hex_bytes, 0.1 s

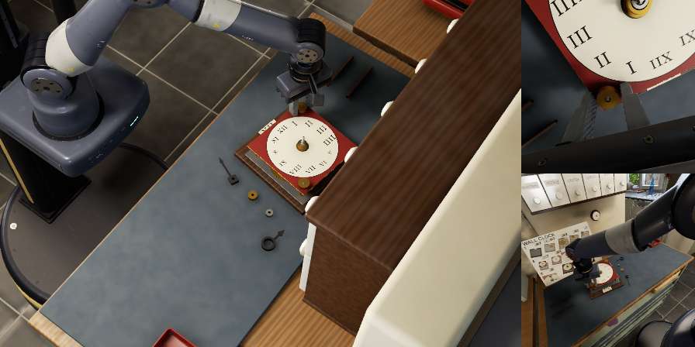R 109 1396 972, 1 100 0, -85 1 -53, 31. Base. Camera 1478, 1 87 50, 100 -1 0

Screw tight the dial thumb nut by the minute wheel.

8008008008007FA54CB6B800800800
